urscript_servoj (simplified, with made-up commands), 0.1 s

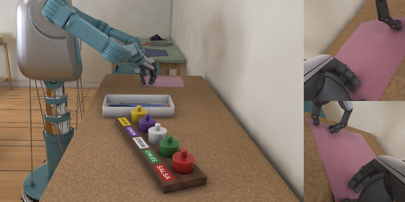R joints 60 24 -81 92 28 -61 56, 515 -42 15, 1 0 -100, 94 34 1, 23, tips 15 30 124, 21 68 126, 4 68 125. L joints 67 36 -85 83 52 -41 27, 563 144 15, 1 0 -100, -86 51 -1, 29, tips 15 -25 124, 21 -70 125, 4 -69 125. Torso joints 358. Base. Camera 151 -1648 458, 23 92 -32, 97 -23 3
right: servoj([1.0552, 0.4187, -1.4222, 1.6089, 0.4830, -1.0689, 0.9851])
right: rq_move(193)
right: set_thumb([0.015, 0.030, 0.124])
right: set_index([0.021, 0.068, 0.126])
right: set_middle([0.004, 0.068, 0.125])
left: servoj([1.1626, 0.6278, -1.4754, 1.4499, 0.8990, -0.7172, 0.4698])
left: rq_move(178)
left: set_thumb([0.015, -0.025, 0.124])
left: set_index([0.021, -0.070, 0.125])
left: set_middle([0.004, -0.069, 0.125])
set_torso([0.358])
set_base([0.000, 0.000, 0.0000])

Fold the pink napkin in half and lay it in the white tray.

right: servoj([1.0167, 0.4479, -1.4294, 1.7239, 0.4353, -1.1301, 1.0354])
right: rq_move(192)
right: set_thumb([0.016, 0.028, 0.124])
right: set_index([0.021, 0.066, 0.125])
right: set_middle([0.004, 0.067, 0.125])
left: servoj([1.1176, 0.7073, -1.4633, 1.6043, 0.8035, -0.7596, 0.5743])
left: rq_move(182)
left: set_thumb([0.015, -0.028, 0.124])
left: set_index([0.021, -0.068, 0.125])
left: set_middle([0.004, -0.068, 0.125])
